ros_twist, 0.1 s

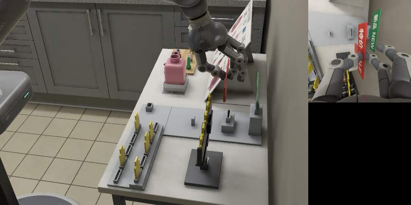R 798 158 252, 36 5 -93, 93 -7 36, 0, tips 0 -2 171, 30 54 178, 0 19 181, -30 54 178. Base. Camera 814 -834 835, -19 80 -57, 98 19 -6

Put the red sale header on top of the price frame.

twist: {linear: {x: -0.027, y: -0.195, z: 0.148}, angular: {x: 0.04, y: 0.12, z: 0.00}}
gripper: {position: 0.000}
thumb: {thumb_x: 0.000, thumb_y: 0.000, thumb_z: 0.000}
index: {index_x: 0.000, index_y: 0.000, index_z: 0.000}
middle: {middle_x: 0.000, middle_y: 0.000, middle_z: 0.000}
ring: {ring_x: 0.000, ring_y: 0.000, ring_z: 0.000}
cmd_vel: {linear: {x: 0.000, y: 0.000}, angular: {z: 0.00}}
